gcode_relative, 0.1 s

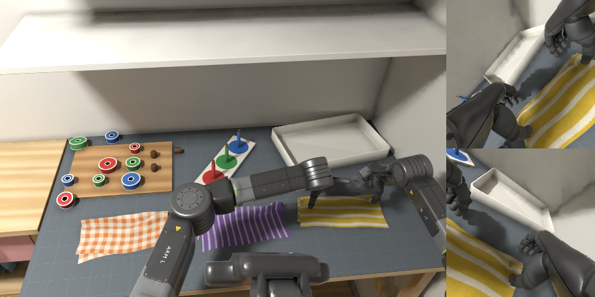R 760 -215 34, 0 0 -100, 96 28 0, 55, tips 15 12 125, 21 82 125, 4 81 125, -13 82 122, -28 84 109. L 692 -47 34, 1 -2 -100, -100 -7 -1, 55, tips 15 -12 124, 21 -82 126, 4 -82 125, -13 -82 122, -28 -84 109. Base. Camera -63 11 855, 72 20 -67, 28 -96 1

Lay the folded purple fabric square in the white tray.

T1 G91 G1 X-2.8 Y-0.7 Z9.1 A0.0 B0.0 C0.0 S54.4
T2 G91 G1 X-3.5 Y0.1 Z9.0 A0.0 B0.0 C0.0 S54.8
